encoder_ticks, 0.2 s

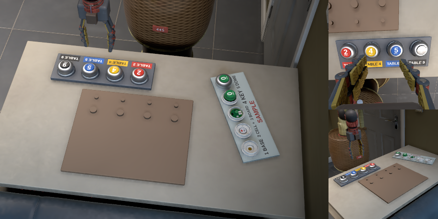R joints 20 2 37 102 0 39 -24, 476 -159 180, 0 0 -100, 7 -100 0, 70. Torso joints 252. Base. Camera 1612 243 1426, -59 -9 -80, -18 98 2
2274,2069,2468,3214,2052,2490,1774,70,252,0,0,2048

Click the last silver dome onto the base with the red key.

done
